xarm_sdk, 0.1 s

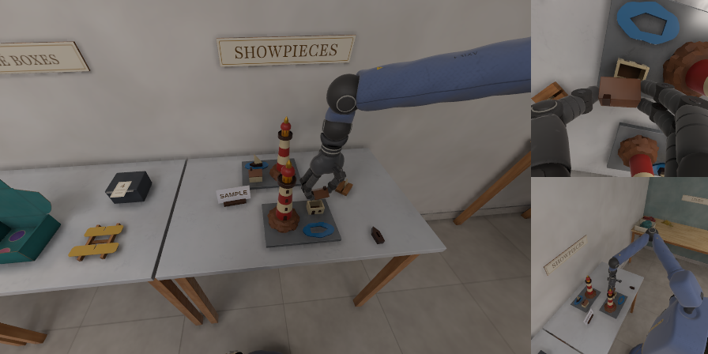R 653 -172 96, 0 0 -100, -32 95 0, 54, tips 0 -38 177, 15 38 178, -15 38 178. Base. Camera 139 -1 651, 72 4 -69, 5 -100 0
arm.set_servo_cartesian([653.2, -171.9, 96.2, -179.8, -0.3, -161.3])
arm.set_gripper_position(299)
arm.move_thumb(0.0, -38.5, 176.9)
arm.move_index(15.2, 37.8, 177.9)
arm.move_middle(-15.2, 37.6, 178.1)
base.move(0.0, 0.0, 0.0)

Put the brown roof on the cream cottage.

arm.set_servo_cartesian([655.5, -158.4, 91.8, -179.9, -0.3, -170.8])
arm.set_gripper_position(219)
arm.move_thumb(0.0, -32.0, 175.9)
arm.move_index(15.2, 32.4, 177.2)
arm.move_middle(-15.2, 32.2, 177.4)
